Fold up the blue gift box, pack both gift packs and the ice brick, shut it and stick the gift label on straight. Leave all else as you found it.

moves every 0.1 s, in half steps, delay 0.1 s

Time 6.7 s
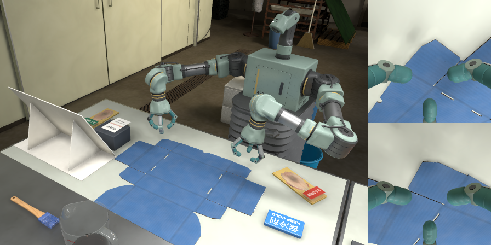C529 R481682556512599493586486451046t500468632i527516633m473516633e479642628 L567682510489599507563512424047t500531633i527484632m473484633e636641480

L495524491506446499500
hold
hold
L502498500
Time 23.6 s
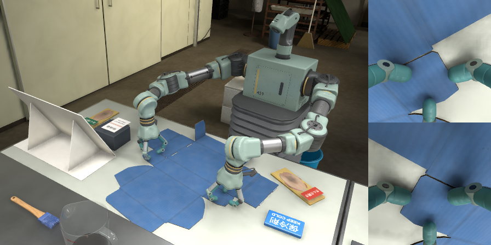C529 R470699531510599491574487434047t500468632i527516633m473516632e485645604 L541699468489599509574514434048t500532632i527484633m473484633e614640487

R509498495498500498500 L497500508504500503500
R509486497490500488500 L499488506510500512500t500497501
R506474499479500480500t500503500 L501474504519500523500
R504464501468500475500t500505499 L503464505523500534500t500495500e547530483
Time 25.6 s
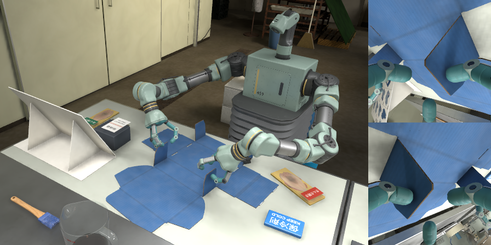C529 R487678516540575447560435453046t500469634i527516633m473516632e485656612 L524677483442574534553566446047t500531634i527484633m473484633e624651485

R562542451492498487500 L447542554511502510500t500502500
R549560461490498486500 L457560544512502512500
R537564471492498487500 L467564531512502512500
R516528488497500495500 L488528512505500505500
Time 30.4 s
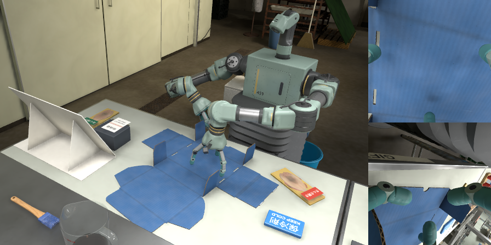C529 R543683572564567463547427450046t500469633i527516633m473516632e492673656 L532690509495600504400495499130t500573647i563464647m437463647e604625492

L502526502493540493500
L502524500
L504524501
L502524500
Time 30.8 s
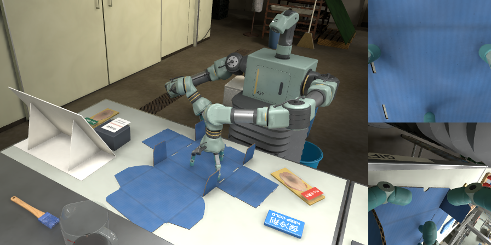C529 R543683572564567463547427450046t500469633i527516633m473516632e492673655 L532695509500600501402499520130t500573647i563464647m437463647e600625495

L502526500
R500494498 L502530500
R488478484 L504532501
R476456470 Li500501501
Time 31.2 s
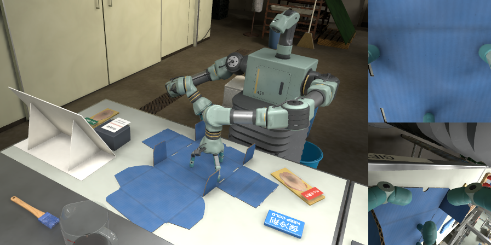C529 R543682572564567463547427450046t500469633i527516633m473516632e492673655 L531696509500600500402500521131t500573647i563462646m437462646e600626495

R468442461 Lm500502501
R466440458 Li500502501
R467446454
R466454448 Li500502502m500503502
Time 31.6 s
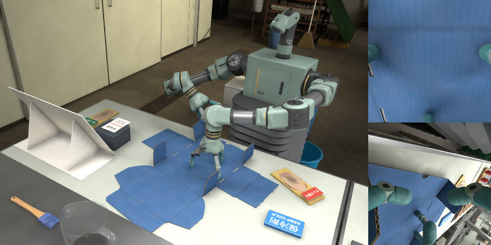C529 R538674566564567463547427449046t500468633i527516633m473516632e489670648 L531696509500600500402500521131t500573646i563462646m437462646e599626496

R461464441 Lt500499500i500503502
R457474439 Lm500504502
R455486436
R462494443
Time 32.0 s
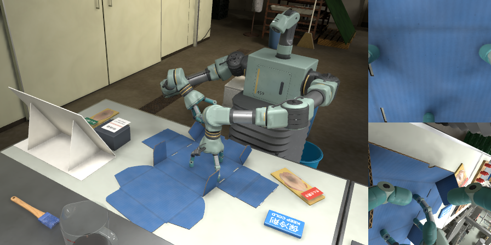C529 R531668557564567463547428449046t500469632i527516633m473516632e486666638 L531696509500600500402500521131t500573646i563462647m437462647e599626496

R495504483
R530510531t500499500 L506532499502500502500i500504501m500505501
R550522571e514526565 Lt500499501
R545534590t500497501e520528590
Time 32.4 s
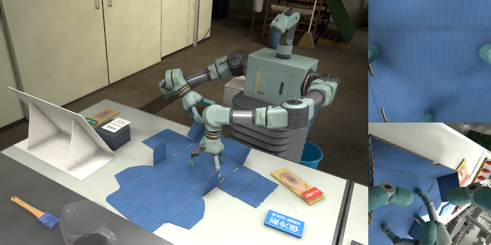C529 R531668556564568463547428449045t500471632i527516633m473516632e485665635 L531696509501600500402501521131t500574646i563463647m437463647e599625496

R510534593 Li501504501
R468526588500498500500t500497501 Lt500498501m500505501
R427516567507498509500t500499500
R402514543513500522500t500501500
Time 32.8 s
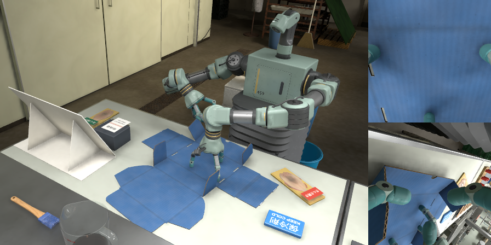C529 R531673571564568463547428450047t500467633i527516633m473516632e488667652 L531696509500600500402500521131t500574647i563463647m437463647e599625496

R389514525517500531500
R382516516519500535500 Lt500497500i501504500
R381520508519500535500 Li501505500
R381524500518502537500
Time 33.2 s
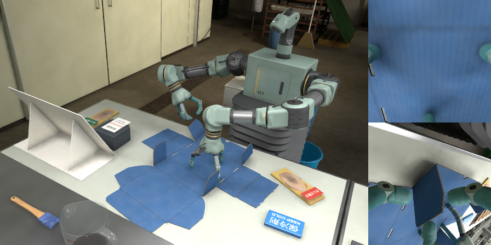C529 R512677576551580470558442444046t500468633i527516633m473516632e485656658 L531696509500600500402500521131t500574646i563463646m437463646e599626496

R383530486518502537500 Lt500497501m500506501
R385534474520502538500 Li501505501
R386538466520502538500
R392546463520500538500 Lt500496501
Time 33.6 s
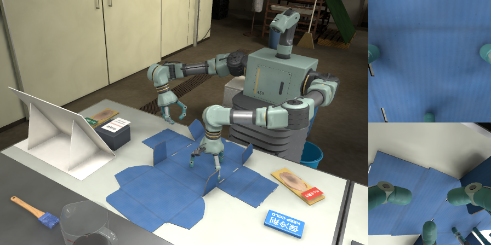C529 R492682574533592479568461438046t500468633i527516633m473516632e482650653 L531696509500600500402500521131t500574646i563463646m437463646e599626496

R414566470518500537500 Lm500506502
R441582479517500533500 Lt500496502
R470568487512500524500 Li501506502
Lt500495502
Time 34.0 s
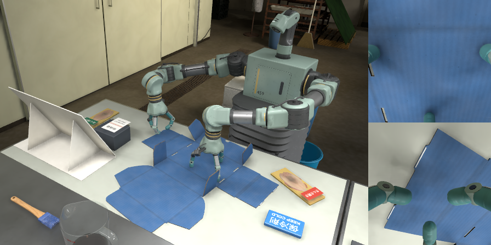C529 R477694570514598489574482435046t500468633i527516633m473516632e481649644 L531696509500600500402500521131t500574647i563463646m436463647e599626496

Lm501506501
Lt500496501
Li495503502m503504502
Lt500493501i489504502m508506502
L506532501t500492501i487505502m510506502
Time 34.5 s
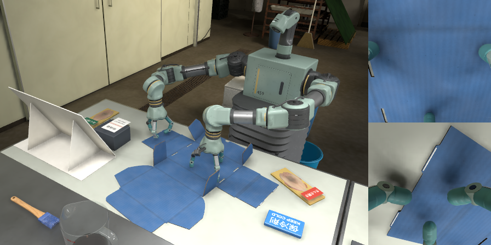C529 R476697570510599491574486435046t500468633i527516633m473516632e481650643 L531696509500600500402500521132t500573647i566464646m436463647e599626495

R500500498
hold
R500500498 Lt500494501i489504503m509506503
Lt500496501i491503503m507505503
R500498498 Lt500497501i493503502m505504502
Lt500498501i494502502m504503502
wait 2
R500508498
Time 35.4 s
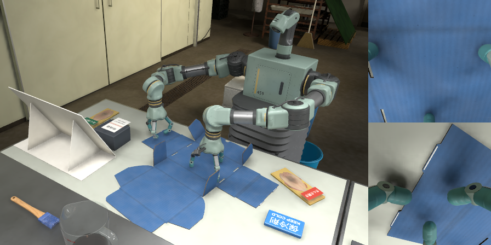C529 R476697569510599491574486434046t500468633i527516633m473516632e481650643 L531696509499600500402499522133t500573647i566464646m436462646e600626495

R500514498
R500514498
Li493502502
hold
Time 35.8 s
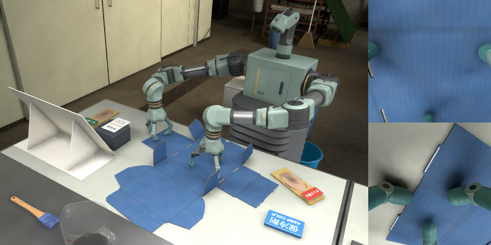C529 R475699569510599491574486434046t500469632i527516633m473516632e481651642 L531696509499600500402499522133t500573647i566464646m436462646e600626495

R502502498
R505502495
R507502493
R512500490
R512500490t500499501
hold
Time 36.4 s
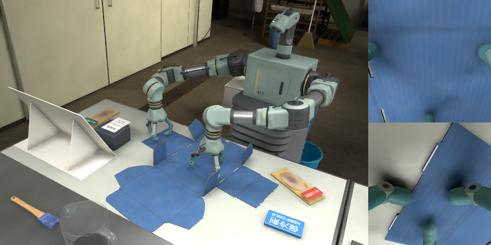C529 R476699569510599491574487434047t500468632i527516633m473516632e481651642 L531696509499600500402499522133t500573647i566464646m436462646e600626495

R509500493496500497500
R507488495488500488500t500503500
R507474495479500477500t500504500
R505466497473498467500t500506499
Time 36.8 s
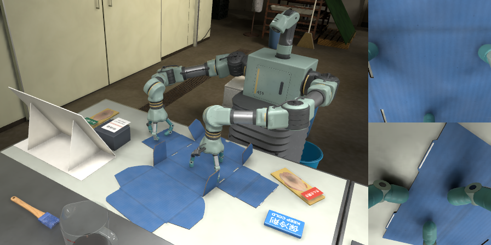C529 R477698568511599489574485434049t500464634i527516633m473516632e481652642 L531696509499600500402499522133t500572647i566463646m436462646e600626495

R505460497469498465500t500507498
R507462497467498463500t500509498
R507462495465500462500t500510497
R509464493465500462500t500511497
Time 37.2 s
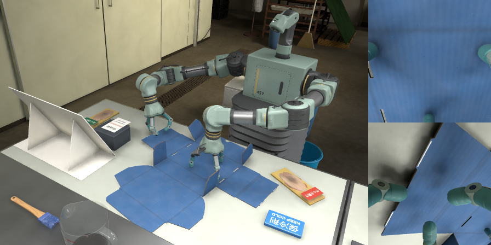C529 R477693568529592474569461439050t500463635i527516633m473516632e482653648 L531696509499600500402499522133t500572647i566463646m436462646e600626495

R511464492467498463500t500512496
R518464487474498470500t500512497
R525464480481498479500t500511498
R533464473
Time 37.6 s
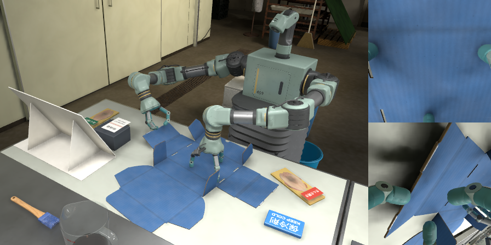C529 R477686568545579459559439447046t500469631i527516633m473516632e483654652 L531696509499600500402499522133t500572647i566463645m436462646e600626495

R533470473
R514490490500498498500t500498504
R491514509504500503500t500496505
R474536524509500509500t500494505
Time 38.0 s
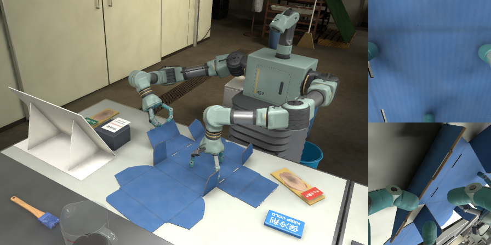C529 R481681564549575456557434450040t500477629i527516633m473516632e483654650 L531696509499600500402499522133t500573647i566464646m436462646e600626495

R469548528512500512500t500493504
R476558523514500516500t500494503
R481558515516500517500t500496502
R488544510t500498500
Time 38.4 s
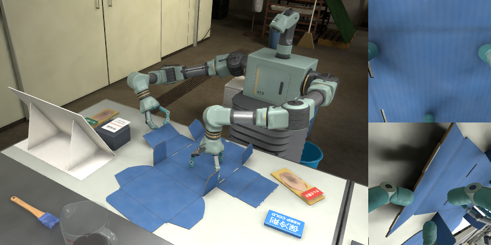C529 R476688569544581461560441447045t500470634i527516633m473516632e483654652 L531696509499600500402499522133t500573647i566464645m436462646e600626495

Rt500499499
hold
Rt500500499
hold
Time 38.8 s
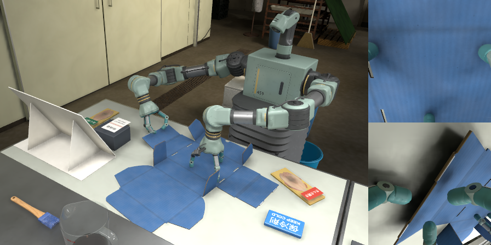C529 R474694570540585464563447444047t500468633i527516633m473516632e483654652 L531696509499600500402499522133t500573647i566464646m436462646e600626495

hold
R514504488e502514488
R526508476
R537502467
R542492464
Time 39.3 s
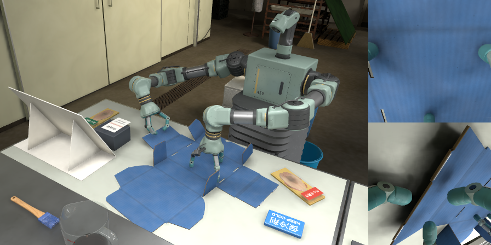C529 R476694568539585464563447444046t500469633i527516633m473516632e484656651 L531696509499600500402499522133t500573647i566464646m436462646e600626495

R542466464
R540436464500500500500
R540416466
R542410464
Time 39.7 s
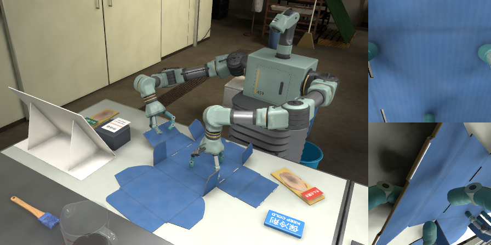C529 R482688562539585465563447444047t500468633i527516633m473516632e483656647 L531696509499600500402499522133t500572647i566463645m436462646e600626495

R547414459t500501499
R554418454
R561428449t500502499
R565438445
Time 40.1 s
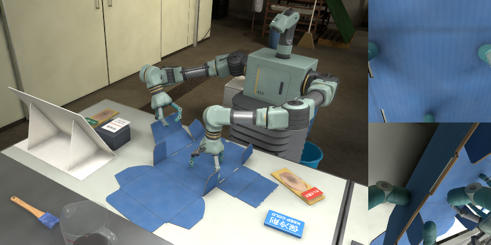C529 R490674556539585465564447444047t500467632i527516633m473516632e481652640 L531696509499600500402499522133t500572647i566463645m436462646e600626495

R570452440t500502500
R575464435
R578480431t500502500
R575492435
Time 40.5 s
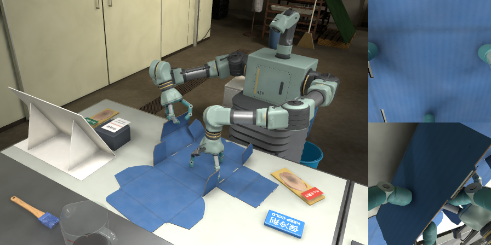C529 R502666546539585465564447444046t500469632i527516633m473516632e481650629 L531696509499600500402499522133t500573647i566463645m436462646e600626495

R554498454e513518441
R530500474e509514467
hold
Rt500499500
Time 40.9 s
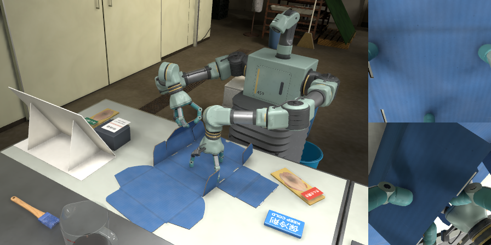C529 R510666538539585465564447444046t500470632i527516633m473516632e482652619 L531696509499600500402499522133t500573647i566463646m436462646e600626495

hold
Rt500499501
R486494512t500496508i508504509m492504510
R458488538504500503500t500482517i512507512m488507513
